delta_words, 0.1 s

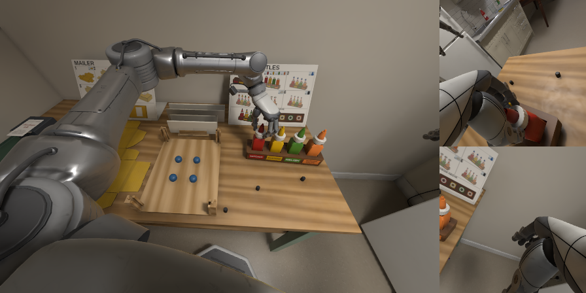R 573 287 233, 0 100 0, 33 0 94, 104, tips 9 -10 133, 25 112 135, 6 113 135, -11 113 131. L 164 401 434, 0 100 0, -72 0 70, 34, tips 14 -24 134, 26 -74 135, 7 -75 135, -11 -46 61. Base. Camera 534, 0 75 66, 100 0 0

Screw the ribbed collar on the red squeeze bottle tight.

R right 1 tipaway 0m500500500 L right 2 down 1 cw 28 tipleft 1 close 15t501479495i499511497m500509497r500500500 B500500500
